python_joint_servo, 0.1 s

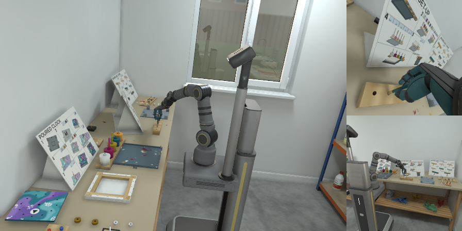R joints 31 10 -20 108 25 29 -33, 387 -333 921, 0 0 -100, 81 -59 0, 14, tips 13 25 104, 17 51 106, 3 52 105. Torso joints 446. Base. Camera 225 1513 1625, 3 -94 -34, -99 -6 9
arm.servo_j([0.546, 0.169, -0.356, 1.885, 0.436, 0.507, -0.572])
arm.gripper.move(0.014)
arm.move_thumb(0.013, 0.025, 0.104)
arm.move_index(0.017, 0.051, 0.106)
arm.move_middle(0.003, 0.052, 0.105)
torso.move(0.446)
base.move(0.000, 0.000, 0.000)

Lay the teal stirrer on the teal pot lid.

arm.gripper.move(0.006)
arm.move_thumb(0.013, 0.028, 0.104)
arm.move_index(0.017, 0.045, 0.105)
arm.move_middle(0.003, 0.047, 0.105)
